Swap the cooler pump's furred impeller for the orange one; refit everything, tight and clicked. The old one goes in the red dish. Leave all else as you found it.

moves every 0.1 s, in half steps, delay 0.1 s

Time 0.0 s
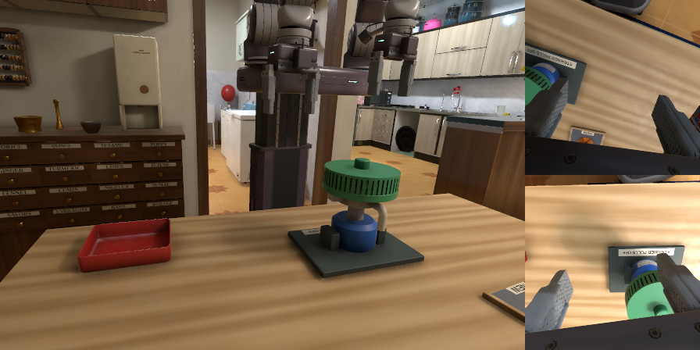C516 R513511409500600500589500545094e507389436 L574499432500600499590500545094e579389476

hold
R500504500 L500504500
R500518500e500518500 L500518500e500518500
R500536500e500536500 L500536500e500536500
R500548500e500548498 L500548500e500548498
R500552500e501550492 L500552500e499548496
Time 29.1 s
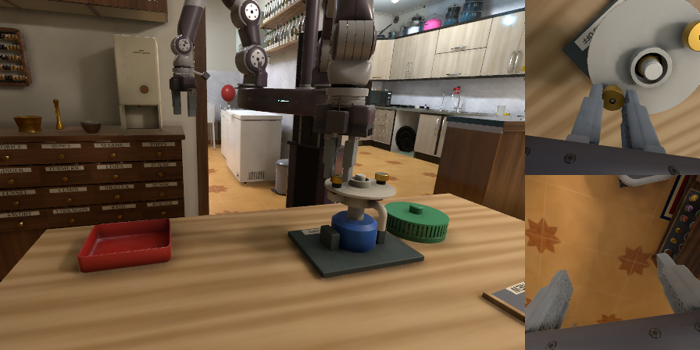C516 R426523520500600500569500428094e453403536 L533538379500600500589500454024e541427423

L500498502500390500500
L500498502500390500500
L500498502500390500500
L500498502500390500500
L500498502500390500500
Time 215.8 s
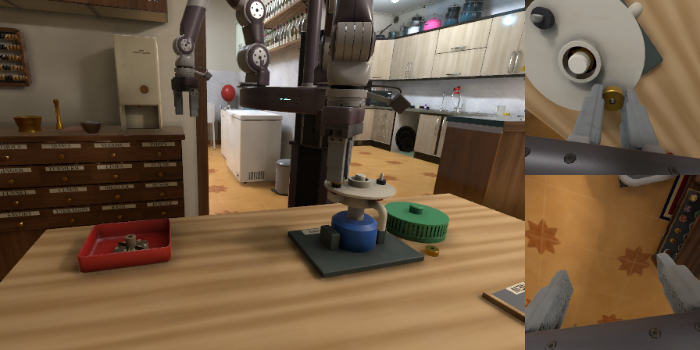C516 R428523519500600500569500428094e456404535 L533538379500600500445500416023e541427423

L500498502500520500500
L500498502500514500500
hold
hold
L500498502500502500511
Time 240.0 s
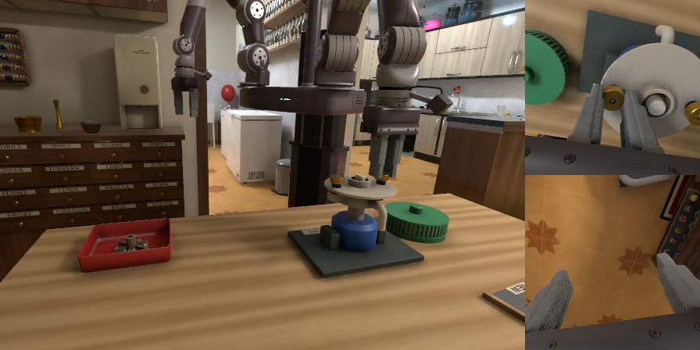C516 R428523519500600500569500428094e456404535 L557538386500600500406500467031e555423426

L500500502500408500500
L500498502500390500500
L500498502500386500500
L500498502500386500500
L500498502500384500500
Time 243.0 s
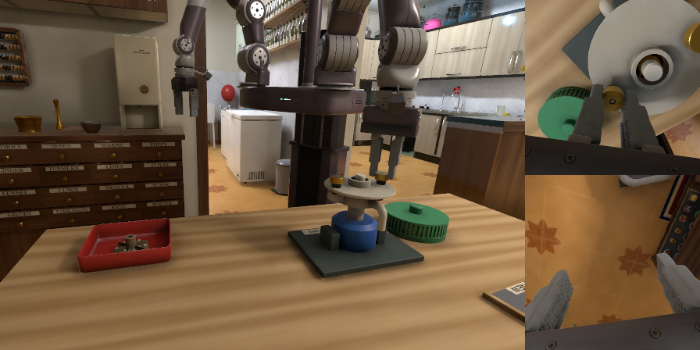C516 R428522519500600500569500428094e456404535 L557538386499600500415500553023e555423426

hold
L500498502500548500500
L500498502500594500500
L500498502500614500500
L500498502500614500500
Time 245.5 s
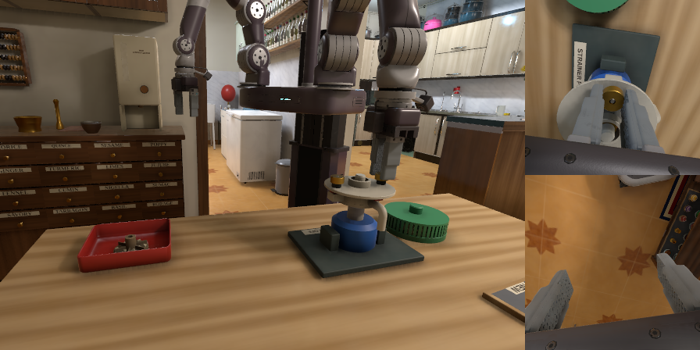C516 R428522519500600500569500428094e456404535 L557538386500600500519500402023e555423425

L500496500498558500500
L500496500498556500500
L500498502500494500500
L500498502500472500500
hold
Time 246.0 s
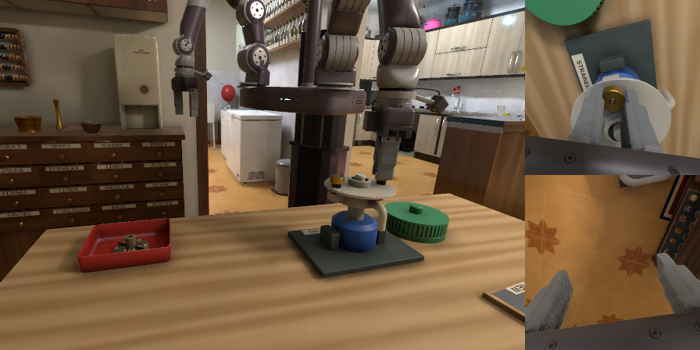C516 R428523519500600500569500428094e456404535 L557538386500600500494500400023e555423425

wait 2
L500498502500504500500
L500498502500510500500
L500498502500516500500
L500498502500516500500
L500498502500512500500
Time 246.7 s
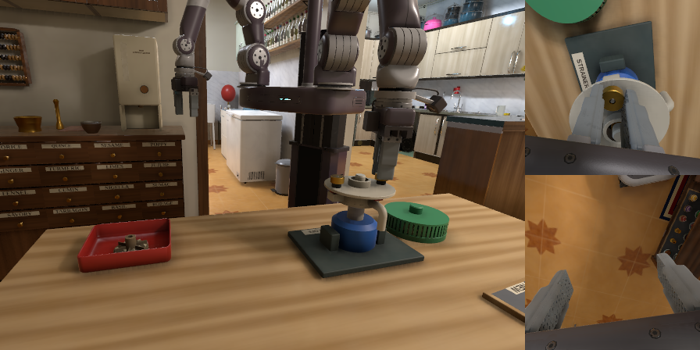C516 R428523519500600500569500428094e456404535 L557538386500600500491500400023e555423425

hold
hold
L500498502500504500511
hold
hold
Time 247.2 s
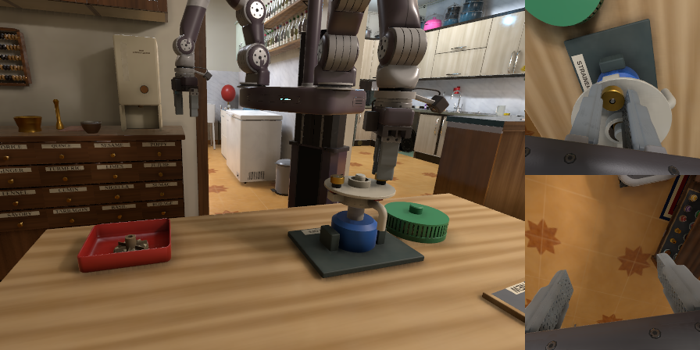C516 R428523519500600500569500428094e456404535 L557538386500600500487500401034e555423425

hold
L500494502
L500480502
L504464506500500500510
L519460517500496500500
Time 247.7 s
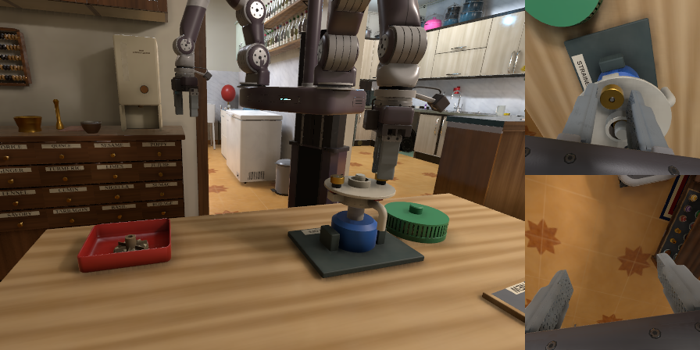C516 R428523519500600500569500428094e456404535 L557537386500600500486500401034e555422426

L538464528500492500500
L563480544500490500500
L584494557500490500500
L594508564500488500500
L592522564500488500500
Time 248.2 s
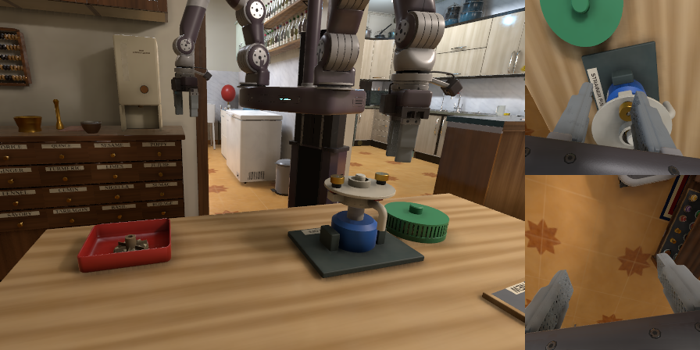C516 R428523519500600500569500428094e456404535 L569530394500600500492500400044e562416433

L582548559502488500500
L567572548502488498500
L546590533500488498500
L525596520500488498500
L511580509500490498500
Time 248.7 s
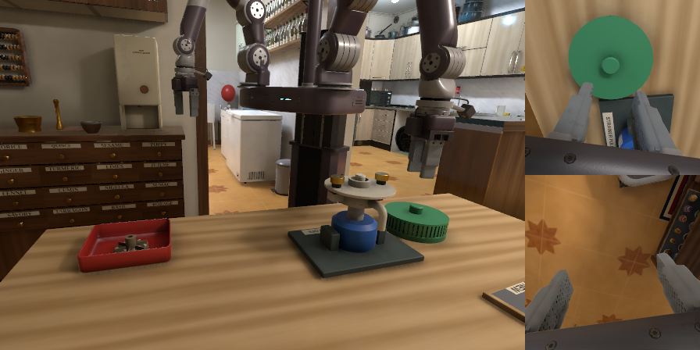C516 R428522519500600500569500427094e456404536 L588544407499600500503500400044e577424433

L502556504500492498500
L500528502500494498500
hold
hold
hold
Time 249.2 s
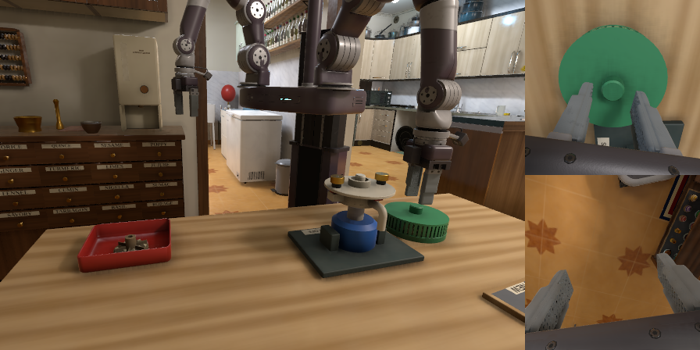C516 R428522519500600500569500428094e456404535 L590557408500600500509500400044e580434428

L500510502
L500522502
L500526502
L500524500
L498520502
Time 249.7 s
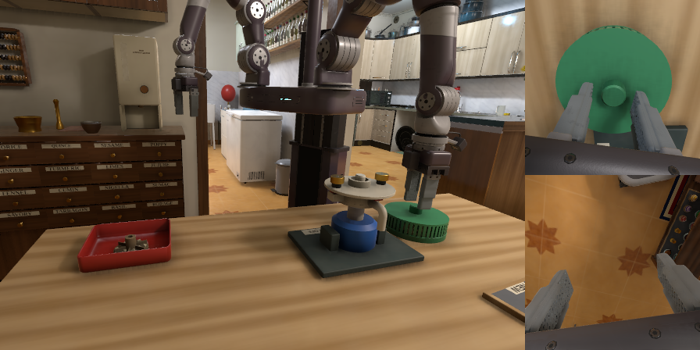C516 R428522519500600500569500428094e456404535 L590561408500600500509500400044e581437427

L498514502
L500506502
hold
hold
L500498502498500500460
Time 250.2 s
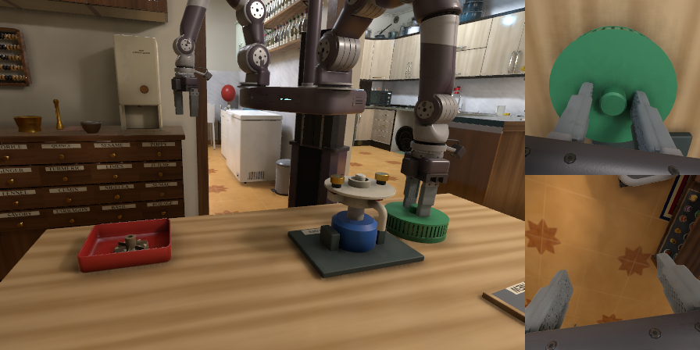C516 R428522519500600500569500428094e456404535 L590565408500600500509500400044e581440425

L500498502498500500460
L498498502500500500473
hold
hold
hold
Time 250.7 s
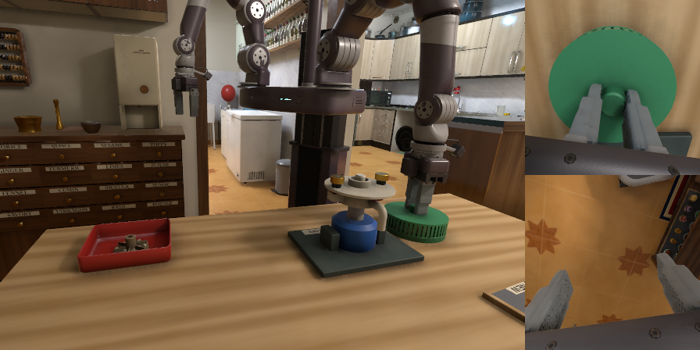C516 R428522519500600500569500428094e456404535 L590565408500600500509500400027e581440425

L500484502
L500464502
L500440502500494500500
L500422502500486500500
L500402502500478500500
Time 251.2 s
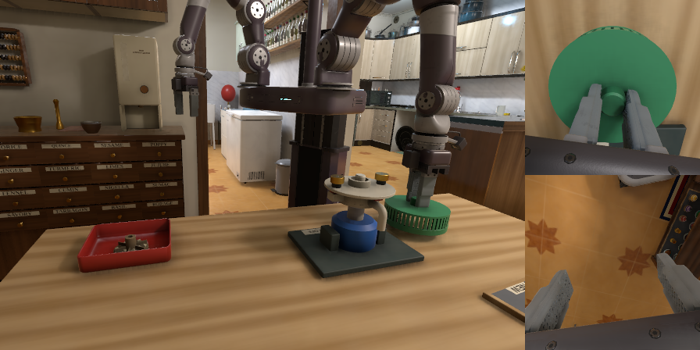C516 R428522519500600500569500428094e456404535 L590558408500600500511500401027e580434428

L498392502502476500500
L492388499502474502500
L481392491500472502500
L461402479500470500500
L442418468502470500500
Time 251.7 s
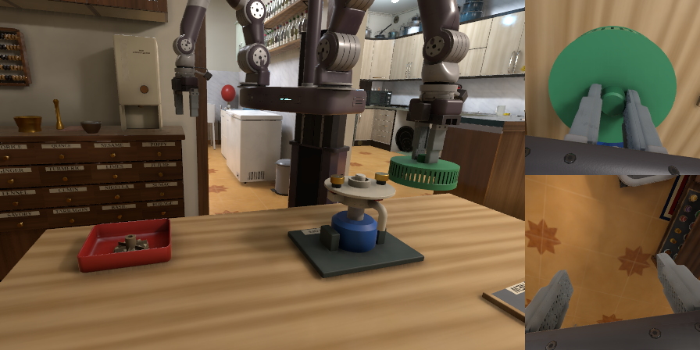C516 R428522519500600500569500428094e456404535 L588531407500600499532499405027e573414440

L423442457502470502500
L411466450500470502500
L404484446500468502500
L404494446498468502500
L404498448498470502500
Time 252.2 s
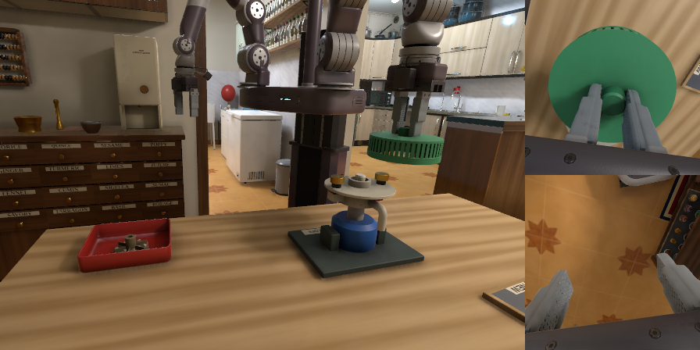C516 R428522519500600500569500428094e456404535 L568518395501600500557500418027e560408440

L409498450498472502500
L423502457500472502500
L440508468500474500500
L463514480498476500500
L483518491498478502500
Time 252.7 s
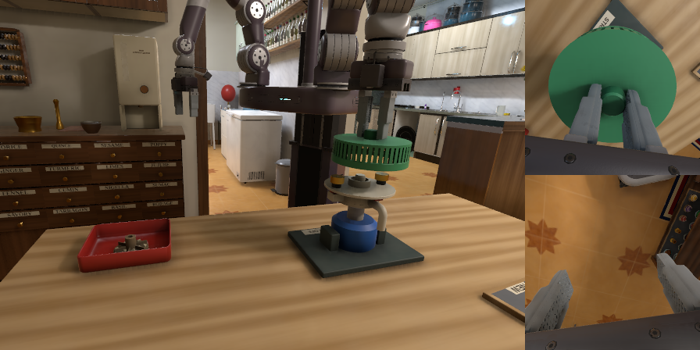C516 R428523519500600500569500428094e456404535 L547519384501600501576500435027e550413433

L496514498
hold
hold
hold
L500500502
L500506504500498498500
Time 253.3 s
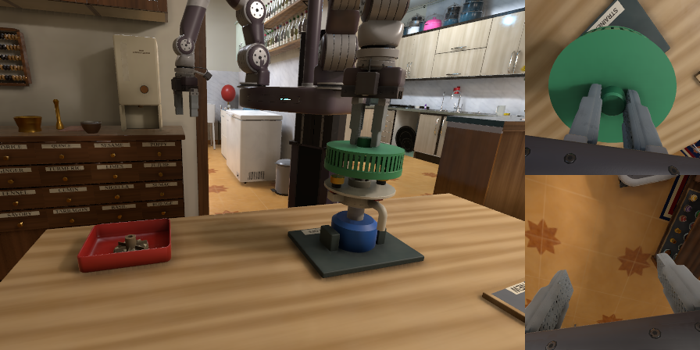C516 R428523519500600500569500428094e456404535 L545522382500600500582500442027e549415431

L500508504
L500510504500500500500
L502508502
L502508502
L502508502
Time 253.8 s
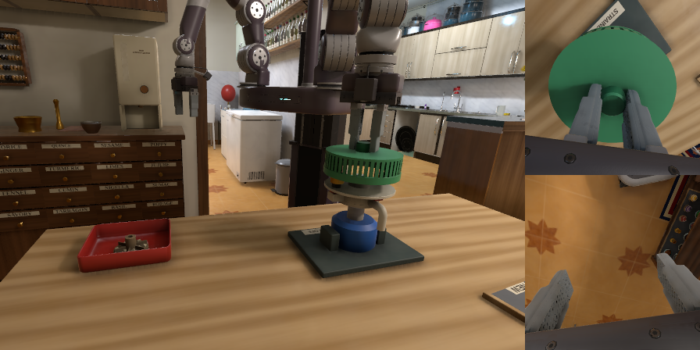C516 R428523519500600500569500428094e456404535 L545525382500600500582500443027e549417430

L500510504
L500510504
L500510504
L502508502
L502508502
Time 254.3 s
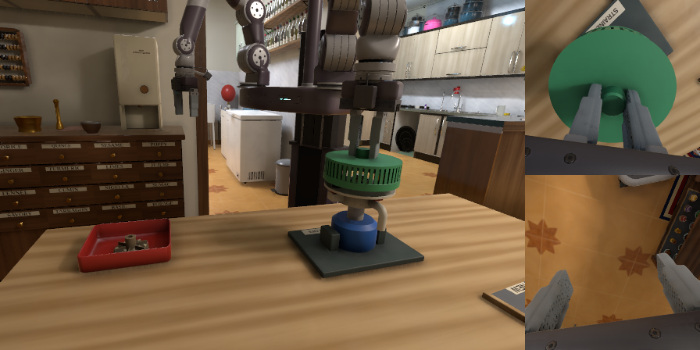C516 R428523519500600500569500428094e456404535 L545528382500600500582500443027e548418428

L500508502
L500510504
L500508504
L500508502
L500510502
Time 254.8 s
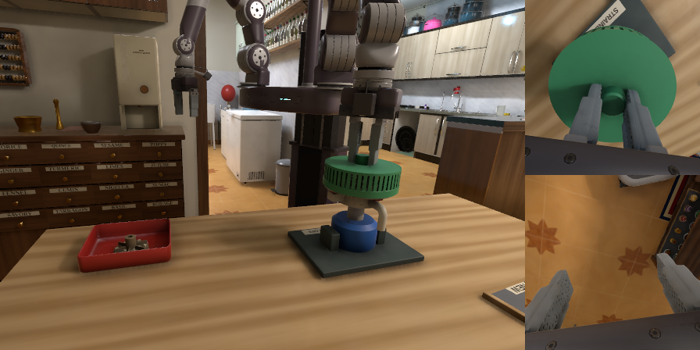C516 R428523519500600500569500428094e456404535 L545530382500600500582500443027e548420427

L500510502
L502508502
L502512502
L502516502
L502522502
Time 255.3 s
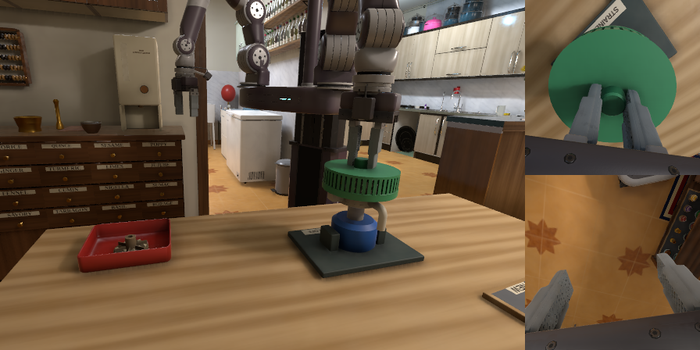C516 R428523520500600500569500428094e456404535 L545532382500600499582500443027e548421426

L502524502
hold
L502522500
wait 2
L500516500
L500510502
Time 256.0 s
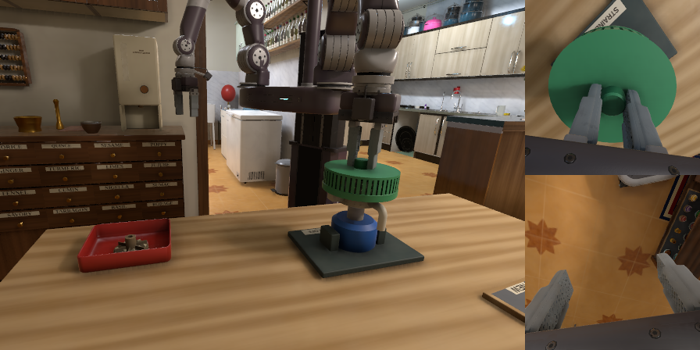C516 R428523520500600500569500428094e456404535 L545532382500600499582500443027e548422426

L500502502
L500496504
hold
hold
hold
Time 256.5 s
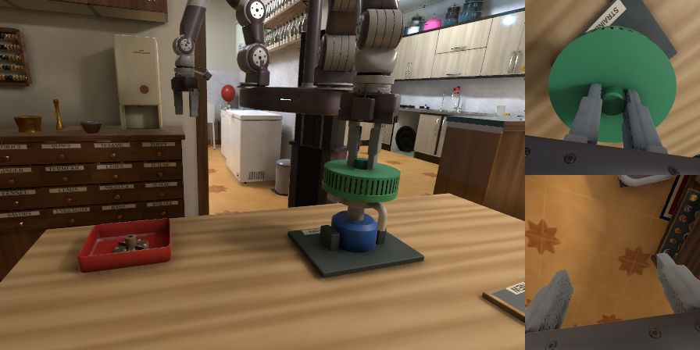C516 R428522519500600500569500428094e456404536 L545532382500600499582500443027e548421427

L500496502502500500518
hold
hold
L500498504
L500488504
L502470504
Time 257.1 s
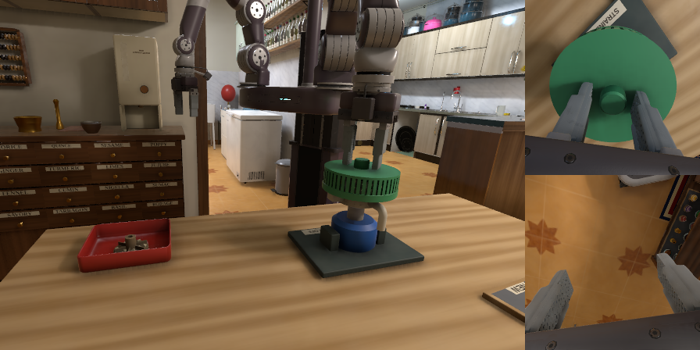C516 R428523519500600500569500428094e456404535 L545532383500600500582500443045e548421427

L503450510498500500540
L501430522500500500540
L503430548500500500520
L505446580
L509464602
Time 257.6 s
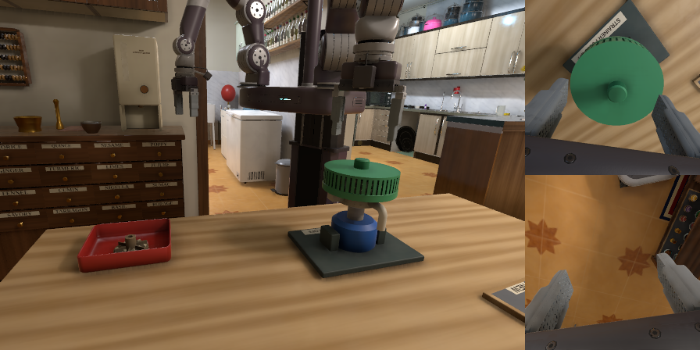C516 R428523519500600500569500428094e456404536 L545518389500600499582500443094e549411436

L509472610
L508478596
L505486570
L503492544
hold
